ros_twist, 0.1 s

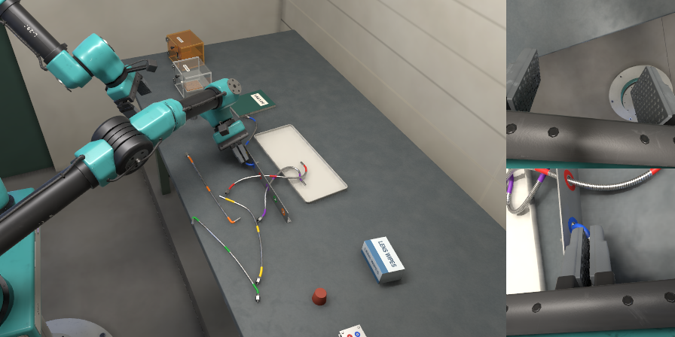R 762 91 32, 30 -72 -63, -94 -12 -31, 4. L 499 217 194, 48 0 -88, -36 -91 -20, 94. Camera 429 -876 953, 26 68 -69, 95 -32 4

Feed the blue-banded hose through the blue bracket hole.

right_twist: {linear: {x: 0.000, y: 0.000, z: 0.000}, angular: {x: 0.00, y: 0.00, z: 0.00}}
right_gripper: {position: 0.019}
left_twist: {linear: {x: 0.000, y: 0.000, z: 0.000}, angular: {x: 0.00, y: 0.00, z: 0.00}}
left_gripper: {position: 0.094}
